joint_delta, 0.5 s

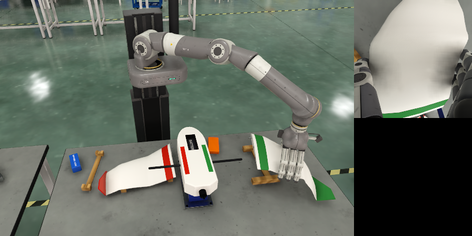R joints -48 79 -23 36 -2 83 36, 632 487 146, -1 -5 -100, 90 -43 2, 152, tips 0 -101 171, 30 100 173, 0 100 172, -30 100 172. Torso joints 894. Base. Camera 1331 -142 981, -79 17 -59, 23 97 -2

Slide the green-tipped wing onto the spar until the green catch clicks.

R528481525565496439374500t500518508i500492504m500493503r500485507 B500500500
